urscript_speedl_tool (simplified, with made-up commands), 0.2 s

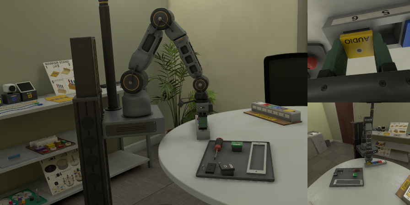R 202 417 1496, 0 100 0, 10 0 99, 42. Base. Camera 483, -1 20 98, 100 7 0

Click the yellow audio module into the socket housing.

speedl(in_tool([-0.002, 0.000, 0.037, 0.00, 0.00, 0.00]), a=5)
rq_move(167)
set_base([0.000, 0.000, 0.00])
